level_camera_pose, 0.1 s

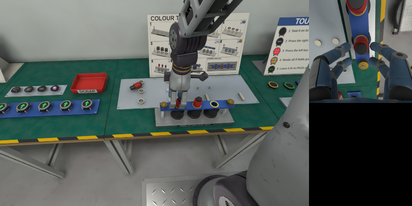R 85 423 361, 0 100 0, -2 0 -100, 39, tips 19 -28 147, 18 27 147, -18 27 147, -18 -27 147. Base. Head -4 51. Camera 546, 0 78 63, 100 0 0
R521606340500600500498500400039t500500500i500500500m500500500r500500500 B500500500 E500500

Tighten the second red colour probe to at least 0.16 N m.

Rm500500499r500500499
